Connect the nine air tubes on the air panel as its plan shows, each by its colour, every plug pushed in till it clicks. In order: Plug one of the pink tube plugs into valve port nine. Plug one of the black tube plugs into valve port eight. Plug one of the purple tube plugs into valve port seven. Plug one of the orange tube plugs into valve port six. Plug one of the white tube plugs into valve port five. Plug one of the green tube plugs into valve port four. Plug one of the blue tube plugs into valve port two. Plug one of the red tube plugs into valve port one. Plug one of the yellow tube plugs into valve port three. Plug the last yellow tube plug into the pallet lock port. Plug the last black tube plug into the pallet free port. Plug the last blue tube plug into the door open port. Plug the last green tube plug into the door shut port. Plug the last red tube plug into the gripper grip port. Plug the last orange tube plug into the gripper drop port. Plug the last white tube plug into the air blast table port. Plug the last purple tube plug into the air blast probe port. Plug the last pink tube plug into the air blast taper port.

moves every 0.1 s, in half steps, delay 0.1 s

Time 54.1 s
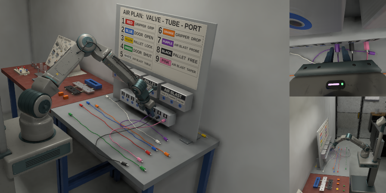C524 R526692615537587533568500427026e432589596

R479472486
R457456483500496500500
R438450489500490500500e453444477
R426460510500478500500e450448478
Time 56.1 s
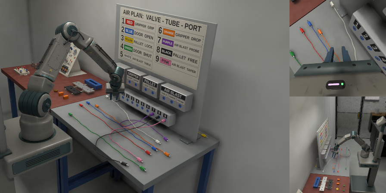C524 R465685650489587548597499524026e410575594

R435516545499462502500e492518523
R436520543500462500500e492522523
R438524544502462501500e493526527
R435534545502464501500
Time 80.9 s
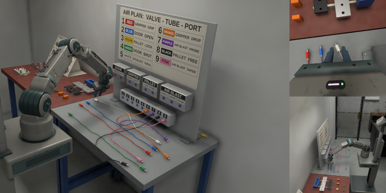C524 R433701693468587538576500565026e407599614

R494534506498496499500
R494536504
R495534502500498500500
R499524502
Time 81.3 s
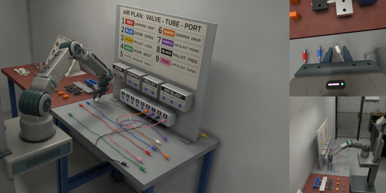C524 R432707694467587537575501566033e408603615

R502516501
R500510500
R500506500
R501504498
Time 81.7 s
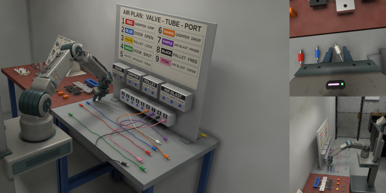C524 R432711694466587537575500567033e409605616

R501504498
hold
hold
R501504498498500499467
hold
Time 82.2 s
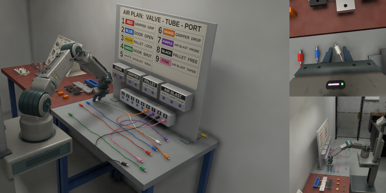C524 R432711694466586537575500567034e409605616

hold
hold
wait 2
R502488494e492492497
R504468489e490478492
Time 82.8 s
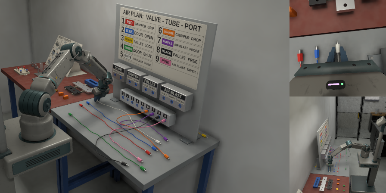C524 R432711694467587537575500567015e409605616

R506438483500502500500e488454481
R509418475500506500500e487436470
R513404469500516500500e482422460
R519402462500526500500e477418452
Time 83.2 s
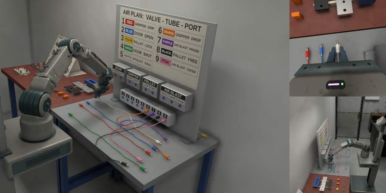C524 R433701691467587538576500565015e407597613

R526410456500534500500e476422447
R532424450499536502500e478430448
R538438441499538502500
R544450435500538500500
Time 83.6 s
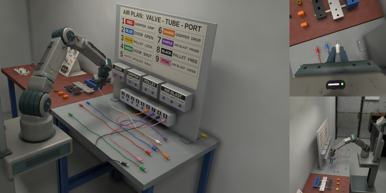C524 R438683683476587544588500548015e402582603

R548464428498538499500
R552476425498538499500
R556488424498540499500e497466461
R557498422500540500500e499474466
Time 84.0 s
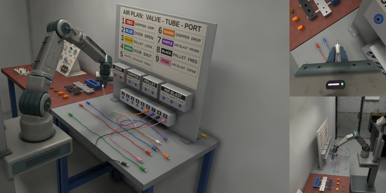C524 R447674669489587548597500523015e401571592

R557506422500538500500e504480472
R557510422500538500500e507482473
R557510420500538500500e510484476
R557512420498538499500
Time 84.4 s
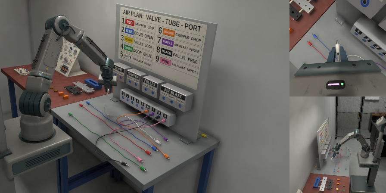C524 R459675653502587550600500495015e401566586

R557510420498538499500
R557510422500540500500
R557512420500540500500
R559512423500538500500e515498493
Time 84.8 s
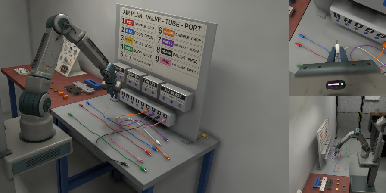C524 R470677637515587547595500469015e404564581

R564516427498538499500e516506501
R569522435498538499500e523514512
R577530455498538499500e532528528
R581538480500538500500e537542545
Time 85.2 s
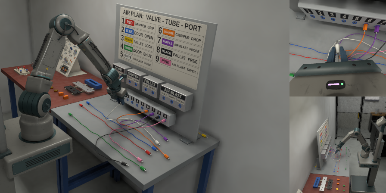C524 R483680622527587541583500444015e408564581

R576544514500530500500
R565542538501522498500
R552532546501512498500
R541520540
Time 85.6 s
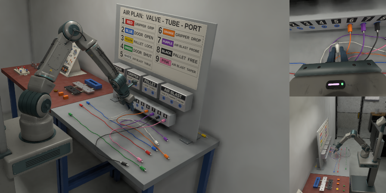C524 R498688622535587534569500428015e415574591

R532508530
R522504521500500500500
R511500512
hold
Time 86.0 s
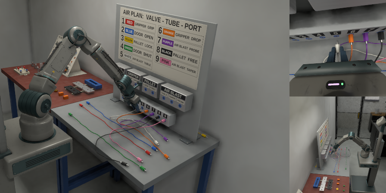C524 R505691629536587534568500426015e419580596

hold
hold
hold
R502500501
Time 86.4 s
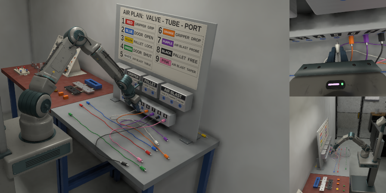C524 R505691629536587534568500426015e419581596

R503500503
R506500506501500498500
R508500507
R510500508
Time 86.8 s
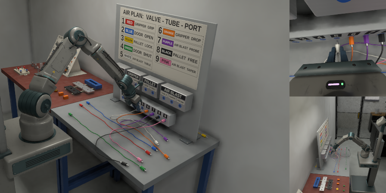C524 R506691630537587534568500426015e419581597

R510500508
R508500507
R508498507
R510498508
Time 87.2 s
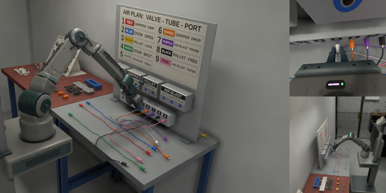C524 R507692631537587534568500426015e420583597

R511498510
R513498511
R513498511
R515498512
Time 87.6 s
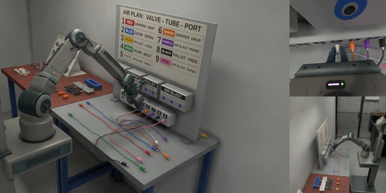C524 R508692632536587533568500427015e420584598

R518498515
R520500515
hold
hold
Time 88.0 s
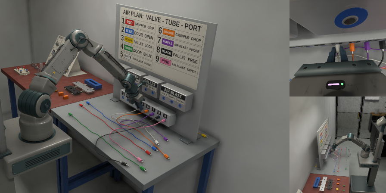C524 R509692633535587533568500427015e421585599

R507500505
R500500500
R499500497
Re495500502
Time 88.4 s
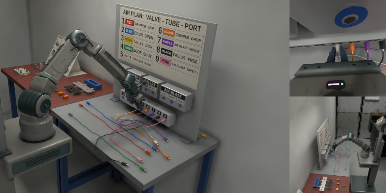C524 R509692633536587533568500427015e421584599

hold
hold
hold
R501498498500502500511
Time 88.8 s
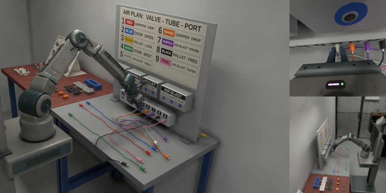C524 R509692633537587534568500427015e420585599

hold
hold
R498500499
hold
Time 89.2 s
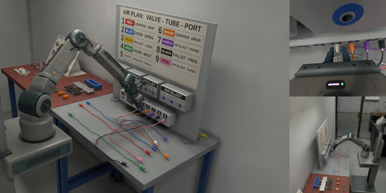C524 R510691633537587534567500426026e420584599

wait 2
R492488493
R480474485500498500500
R456456474500494500500
R436452471500488500500
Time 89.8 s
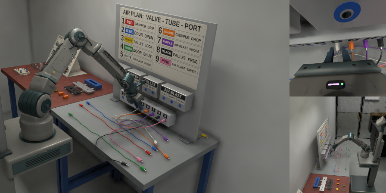C524 R508689632537587534567500426026e419582597

R420460481500476500500
R414476491500466500500
R413494501500460500500e479464463
R415502506499460502500
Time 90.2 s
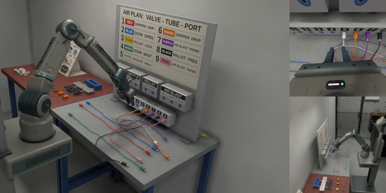C524 R493681628532586539578500437026e412570587

R416506509499460502500
R419506508499460502500
R420504506500460500500
R417504507500460500500
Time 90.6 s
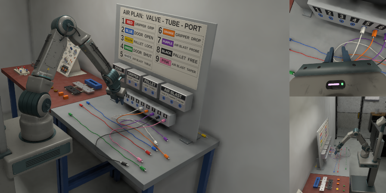C524 R476682629520587546592500461026e409565582

R417506507500460500500
R417506507499460502500
R418506505499460502500
R420504506500460500500
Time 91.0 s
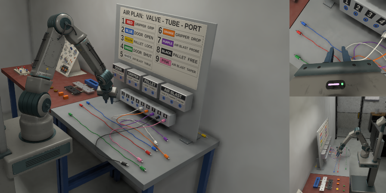C524 R459683631506587550599500488026e406562578

R418504505500460500500
R418506505500460500500e481496500
R418508505499460502500
R418510503499460502500
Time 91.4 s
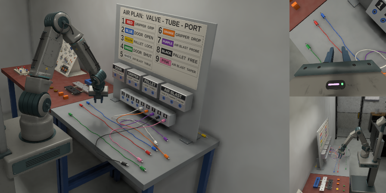C524 R443684632493587549599499516026e403561577

R420512504500460500500
R421514502500460500500
R422518505500460500500
R423526503499462502500
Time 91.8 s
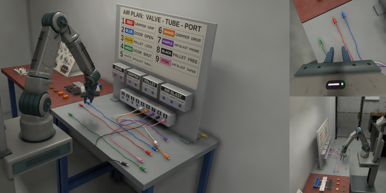C524 R426686633479587545591499543026e400561578

R421534502499462502500
R421542502500466500500
R431546503500478500500
R446546502500490500500e486526540
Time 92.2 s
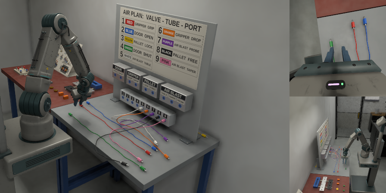C524 R411693634468587538576500564026e399564583

R464538500500496500500
R478526501
R491514501
hold
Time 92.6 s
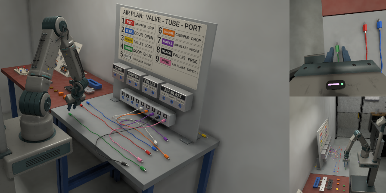C524 R402701635466587536573500568026e397568590

R500500500
hold
hold
R500510500
R498522499
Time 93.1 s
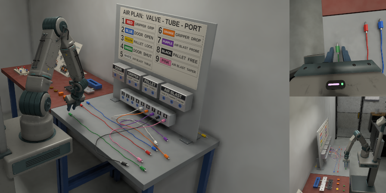C524 R402701635466587536573500568026e397568590

R498532499
R500536500
R500532500
R500524500
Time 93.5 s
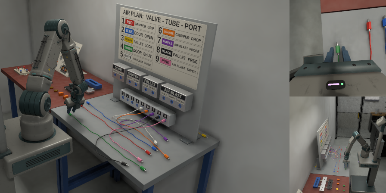C524 R401707635466587536573500568026e398572595

R500514500
R501508498
R500506500
R500506500
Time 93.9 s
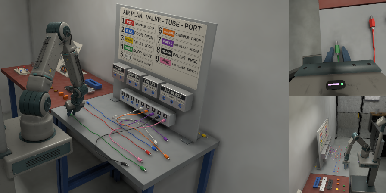C524 R401711635466587536573500568026e398575598

hold
hold
hold
R500502500499500502475
hold
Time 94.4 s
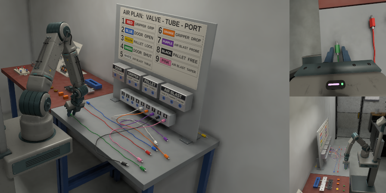C524 R401711635466587537573500568026e398576598

hold
hold
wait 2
R498484493
R500464487
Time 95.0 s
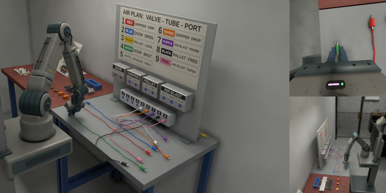C524 R402711635466586537573500568015e399576598

R508436482500504500500
R521420478500512500500
R536418475500524500500
R551428475500534500500
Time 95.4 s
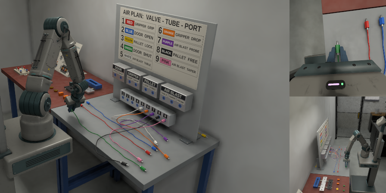C524 R403700632467586538576500565015e398567588

R564444482500538500500
R570460486500540500500
R575474490500540500500
R577482491500540500500
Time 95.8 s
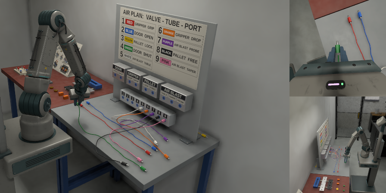C524 R415688627478586545590500545015e398558573

R583490493500540500500
R582496495500540500500
R584502495498542499500e511508512
R582504495498540499500e509510516
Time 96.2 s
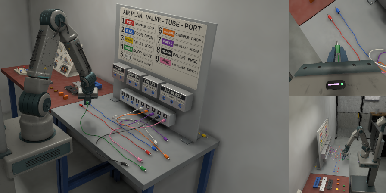C524 R431685626491586550598501518015e401557571

R582504495500540500500
R585504494501540498500
R585504494501542498500
R582502495500542500500
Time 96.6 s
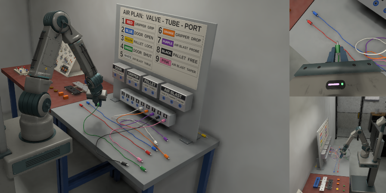C524 R448686624505587550599501490015e404560574

R582504497500540500500
R583504499500540500500
R583506504498540499500
R582506507499540497500
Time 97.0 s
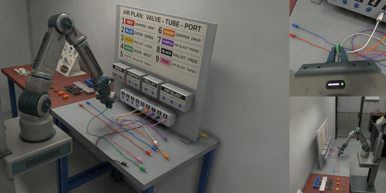C524 R465687623518587546593501462015e408562578

R580508513501540498500
R578510521501540498500
R574512536500536500500
R568516547500530500500
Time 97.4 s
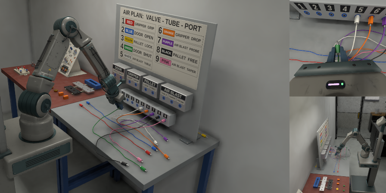C524 R481689626531587539578500438015e412567584

R559514548500520500500
R548508544500510500500
R535502533
R524500523
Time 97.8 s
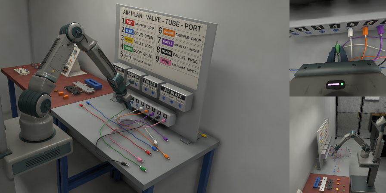C524 R494692635536587534568500427015e416575592

hold
R505498504501500498500
hold
hold
